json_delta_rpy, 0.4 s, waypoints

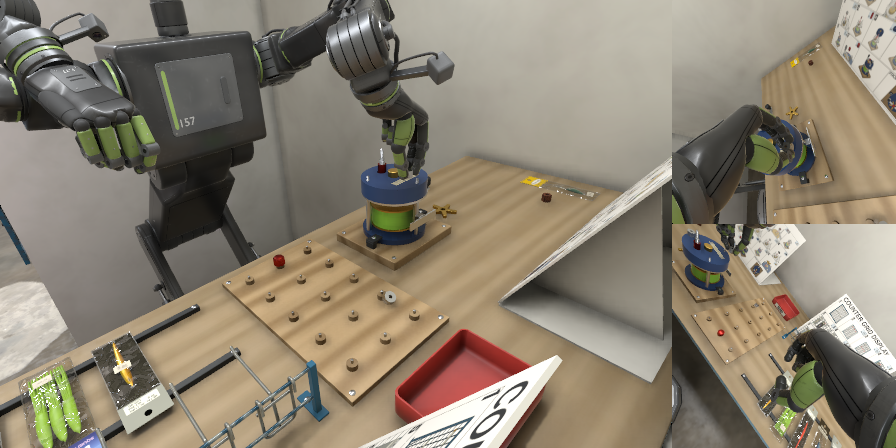R 384 -241 233, 0 0 -100, 91 42 0, 13, tips 18 27 106, 18 67 108, 6 43 74, -10 40 66, -22 39 60. L 542 127 167, 1 0 -100, 19 -98 0, 8, tips 15 -35 124, 24 -57 125, 6 -58 125, -10 -43 56, -22 -42 51. Base. Camera 920 -343 408, -67 55 -49, 66 75 -7

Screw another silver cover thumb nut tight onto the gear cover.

{"right": {"position": {"x": -0.1, "y": 0.0, "z": 0.1}, "thumb": {"thumb_x": -0.1, "thumb_y": -0.8, "thumb_z": 0.1}, "index": {"index_x": -0.3, "index_y": 0.6, "index_z": 0.0}, "middle": {"middle_x": 0.0, "middle_y": 0.3, "middle_z": -0.4}, "ring": {"ring_x": 0.0, "ring_y": -0.1, "ring_z": -0.4}, "little": {"little_x": 0.4, "little_y": 0.1, "little_z": -0.7}}, "left": {"position": {"x": -4.4, "y": 27.4, "z": -6.6}, "rotation": {"roll": 0.5, "pitch": 0.3, "yaw": 8.9}, "grip": 0.00, "thumb": {"thumb_x": 0.7, "thumb_y": -21.4, "thumb_z": -8.2}, "index": {"index_x": -2.3, "index_y": 11.2, "index_z": -4.6}, "middle": {"middle_x": -1.0, "middle_y": 11.6, "middle_z": -5.6}, "ring": {"ring_x": -0.1, "ring_y": -0.2, "ring_z": 0.0}, "little": {"little_x": 0.3, "little_y": 0.0, "little_z": -0.1}}}
